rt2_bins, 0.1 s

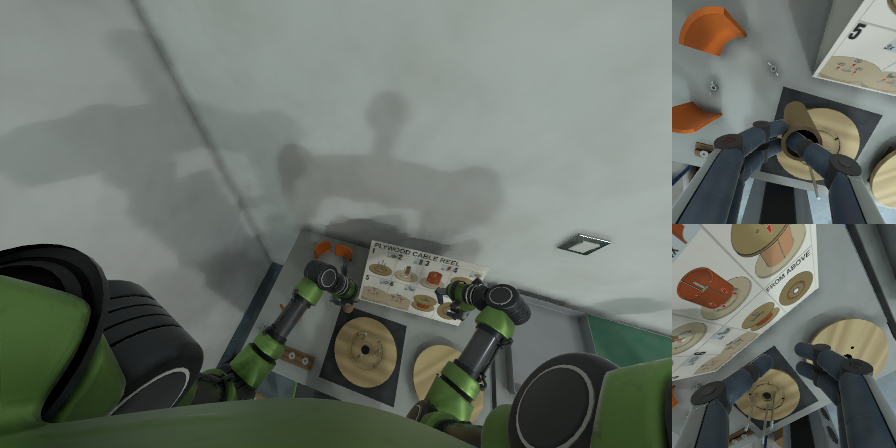R 365 -323 229, 0 0 -100, -65 -76 0, 24, tips 0 -21 145, 12 20 147, -12 20 147. L 344 21 186, 1 1 -100, 1 -100 -1, 0, tips 0 8 145, 12 -5 146, -12 -6 147. Base. Camera 102 10 1033, 55 9 -83, 15 -99 0

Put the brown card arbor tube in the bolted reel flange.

0 128 128 128 128 128 128 207 128 128 128 128 128 128 128 128 128 107 121 128 128 128 120 255 128 128 128 128 128 128 128 128 128 128 128 128
